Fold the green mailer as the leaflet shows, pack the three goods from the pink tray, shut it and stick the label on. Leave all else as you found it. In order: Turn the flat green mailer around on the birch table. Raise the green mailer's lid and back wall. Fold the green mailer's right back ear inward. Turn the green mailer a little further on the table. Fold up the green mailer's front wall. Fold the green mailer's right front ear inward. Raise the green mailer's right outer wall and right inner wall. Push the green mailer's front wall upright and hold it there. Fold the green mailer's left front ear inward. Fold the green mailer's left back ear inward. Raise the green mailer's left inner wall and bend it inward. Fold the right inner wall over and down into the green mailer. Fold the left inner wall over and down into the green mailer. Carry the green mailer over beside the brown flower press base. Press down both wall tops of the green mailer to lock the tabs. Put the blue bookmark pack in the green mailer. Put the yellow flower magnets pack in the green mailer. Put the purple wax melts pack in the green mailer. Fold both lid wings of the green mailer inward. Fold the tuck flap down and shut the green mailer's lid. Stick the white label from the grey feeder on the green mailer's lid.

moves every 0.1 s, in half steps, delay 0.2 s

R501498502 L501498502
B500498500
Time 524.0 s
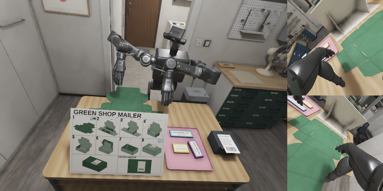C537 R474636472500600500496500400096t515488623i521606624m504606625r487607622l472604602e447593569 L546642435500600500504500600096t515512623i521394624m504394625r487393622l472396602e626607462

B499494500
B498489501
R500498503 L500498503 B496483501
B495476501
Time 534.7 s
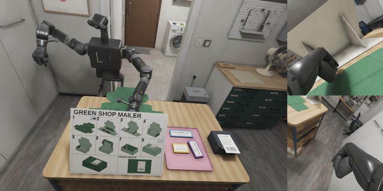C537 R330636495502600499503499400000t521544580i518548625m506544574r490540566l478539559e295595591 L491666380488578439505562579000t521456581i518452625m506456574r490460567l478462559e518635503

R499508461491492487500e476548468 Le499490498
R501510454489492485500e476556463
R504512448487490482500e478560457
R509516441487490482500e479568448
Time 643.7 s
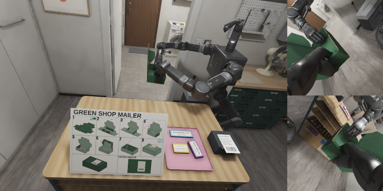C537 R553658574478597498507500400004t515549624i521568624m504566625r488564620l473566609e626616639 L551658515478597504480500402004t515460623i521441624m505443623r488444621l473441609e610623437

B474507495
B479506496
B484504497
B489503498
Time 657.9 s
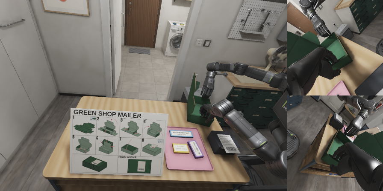C537 R637653470493600495476494403026t515526624i521567625m504567625r488568622l472570610e714615523 L616653408496600508476507403026t515474625i520433625m504433625r487433621l472430609e652623321

R503538508i501501501 L497542492i501499501
R504544509 L497548492i501499501
R504544509m500501502 L497548492
R503544510505500494500 L497548492
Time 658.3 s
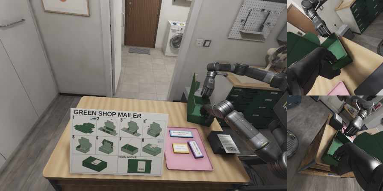C537 R637654470491599494476492403026t515526624i521567625m504567624r488568622l472570610e715616523 L616653408496599510477509403026t515474625i520433625m504433625r487433621l472430609e653623320

R494504502500500500500 L494504502499500498500
Rm500501503 Li502500501
R494504502502500499500 L496504505
hold
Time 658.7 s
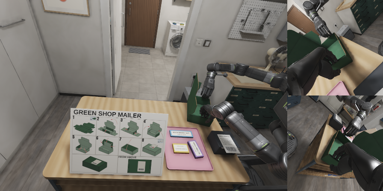C537 R637654470490599492476490403027t515526624i521568626m504567625r488568622l472570610e715617523 L615653408497599512477511403027t515474625i521432626m504433625r487433621l472430609e653623320

L502504499
R503504500i499499499 L502502499497500502500i499500500
R504496499504502499500 L503494498498500504500
R508486501507504502500t500502501i499498500m500498500r499498500l500498500 L508484494497498510500t500503500i499497500m500497500r500497500l500497500
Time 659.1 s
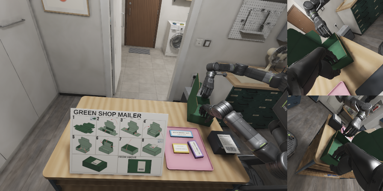C537 R636654471490599493476491403027t515526624i522568626m504568626r488568622l472570610e715616523 L615653408497599511477510403026t515474625i522433626m504433625r487433621l472430609e653623320

R512474506509506509500t500504500i500497500m500496499 L514474482496494515500t500508500i499491499m500491500r500491500l500491500
R515468517508510511500t501511497i500493498m500494497 L514470462495492516500t500514500i500486499m500486500r501488501l501489500
R509472526502518506500t500501500i500499500m500499499r500499500 L500472433495490511500t500514500i500486500m500486500r500487500l501489500
R500480530494524499500 L482480411497490502500i500491500r500490500e525482442
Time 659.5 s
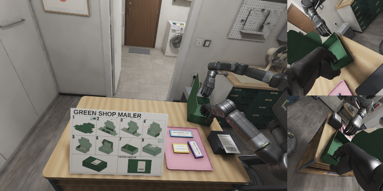C537 R637650472487599498473494404022t515529624i521565625m504565626r487567622l472568610e719614526 L616650406489599508479506402036t515478625i521428626m504427625r487427621l472425609e654620314

R496488528489528495500 L462492404496488495500l500496500e521484455
R494488522486530495500 L442502411497488492500l499496500e514490472
R497488520486532495500i500501500 L425510431496488495500
R500486517486532495500 L414516456496488495500
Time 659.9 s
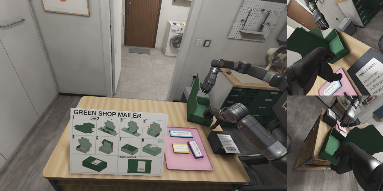C537 R637647478487599496457490410021t515529624i521565625m504565625r487566622l472568610e724613528 L611647388487599504487503401059t515490625i521416625m504416625r487415621l473415609e659617305

R503484518485534493500e525490511 L402516492496488495500
R503486518485532493500e525488511 L400518519496488495500
R502484516486532495500 L405526540495488496500
R502488513488530497500 L421534541496488498500
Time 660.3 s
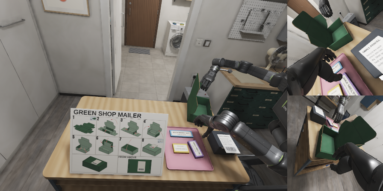C537 R637644481489599489437484424022t515529625i521565625m504565625r487566622l472568610e729611530 L592650381491600502495502400060t515491625i521416625m504416625r487415621l472413609e653616316

R501486509490522497500 L451534531497492500500
R504492505494512499500 L476528515
L492516503
R503498498500502500500
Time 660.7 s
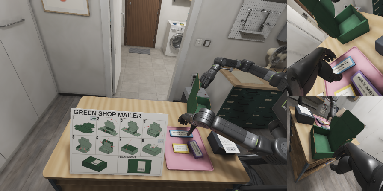C537 R637642484490598482423481439022t515529625i521565625m504565625r487566622l472568610e732610532 L578657388494600499502499400060t515491625i521416625m504416625r487415621l472413609e648616333

L502500499
hold
hold
hold
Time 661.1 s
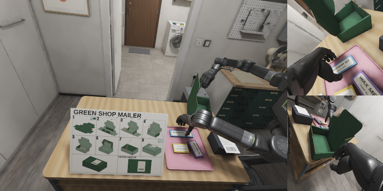C537 R637642484489598482422481440022t515529625i521565625m504565625r487566622l472568610e733610532 L577659388494600499502499400060t515491625i521416625m504416625r487415621l472413609e648616333

L502496499
hold
L503496498
L503498498
hold
